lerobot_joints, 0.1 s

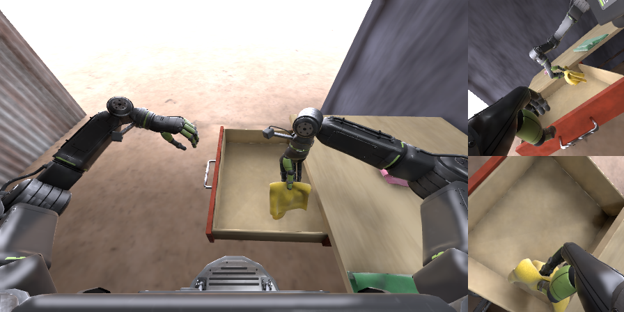R joints 73 46 -77 105 85 -98 59, 382 -181 809, -69 1 -72, 72 -1 -69, 5, tips 13 25 124, 21 45 124, 7 46 124, -13 47 122, -28 49 110. L joints 57 45 -46 79 122 -79 -69, 498 163 879, -1 -44 -90, 3 90 -44, 31, tips 15 -24 124, 21 -70 125, 4 -70 125, -12 -70 121, -28 -72 110. Torso joints 311. Base. Head 0 49. Camera 101 0 1277, 66 0 -75, 0 -100 0
{"right_j1.pos": 73.2, "right_j2.pos": 45.9, "right_j3.pos": -76.6, "right_j4.pos": 105.5, "right_j5.pos": 84.8, "right_j6.pos": -97.6, "right_j7.pos": 59.4, "right_grip.pos": 5, "right_thumb_x.pos": 12.9, "right_thumb_y.pos": 25.5, "right_thumb_z.pos": 124.0, "right_index_x.pos": 21.0, "right_index_y.pos": 45.4, "right_index_z.pos": 124.0, "right_middle_x.pos": 7.3, "right_middle_y.pos": 45.6, "right_middle_z.pos": 124.3, "right_ring_x.pos": -13.0, "right_ring_y.pos": 47.3, "right_ring_z.pos": 121.9, "right_little_x.pos": -27.8, "right_little_y.pos": 49.0, "right_little_z.pos": 109.6, "left_j1.pos": 57.0, "left_j2.pos": 45.0, "left_j3.pos": -46.0, "left_j4.pos": 79.1, "left_j5.pos": 121.7, "left_j6.pos": -78.6, "left_j7.pos": -69.1, "left_grip.pos": 33, "left_thumb_x.pos": 14.9, "left_thumb_y.pos": -23.7, "left_thumb_z.pos": 124.5, "left_index_x.pos": 20.8, "left_index_y.pos": -69.8, "left_index_z.pos": 125.2, "left_middle_x.pos": 3.9, "left_middle_y.pos": -70.1, "left_middle_z.pos": 125.2, "left_ring_x.pos": -12.4, "left_ring_y.pos": -70.2, "left_ring_z.pos": 121.4, "left_little_x.pos": -27.7, "left_little_y.pos": -72.5, "left_little_z.pos": 109.5, "t1.pos": 310.7, "forward.pos": 0.0, "left.pos": 0.0, "turn_left.pos": 0.0, "pan.pos": 0.0, "tilt.pos": 48.7}

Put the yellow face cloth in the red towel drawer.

{"right_j1.pos": 72.1, "right_j2.pos": 44.1, "right_j3.pos": -77.3, "right_j4.pos": 100.3, "right_j5.pos": 83.1, "right_j6.pos": -96.1, "right_j7.pos": 56.1, "right_grip.pos": 0, "right_thumb_x.pos": 19.0, "right_thumb_y.pos": 61.3, "right_thumb_z.pos": 110.0, "right_index_x.pos": 19.0, "right_index_y.pos": 29.0, "right_index_z.pos": 115.9, "right_middle_x.pos": 4.8, "right_middle_y.pos": 37.4, "right_middle_z.pos": 119.7, "right_ring_x.pos": -12.8, "right_ring_y.pos": 46.8, "right_ring_z.pos": 121.7, "right_little_x.pos": -27.7, "right_little_y.pos": 49.8, "right_little_z.pos": 109.6, "left_j1.pos": 57.0, "left_j2.pos": 45.0, "left_j3.pos": -46.0, "left_j4.pos": 79.1, "left_j5.pos": 121.7, "left_j6.pos": -78.6, "left_j7.pos": -69.1, "left_grip.pos": 33, "left_thumb_x.pos": 14.8, "left_thumb_y.pos": -23.7, "left_thumb_z.pos": 124.7, "left_index_x.pos": 20.5, "left_index_y.pos": -70.1, "left_index_z.pos": 125.8, "left_middle_x.pos": 3.9, "left_middle_y.pos": -69.9, "left_middle_z.pos": 125.1, "left_ring_x.pos": -12.5, "left_ring_y.pos": -69.7, "left_ring_z.pos": 121.9, "left_little_x.pos": -27.8, "left_little_y.pos": -72.6, "left_little_z.pos": 109.5, "t1.pos": 310.7, "forward.pos": -0.1, "left.pos": 0.0, "turn_left.pos": 0.0, "pan.pos": 0.0, "tilt.pos": 48.7}
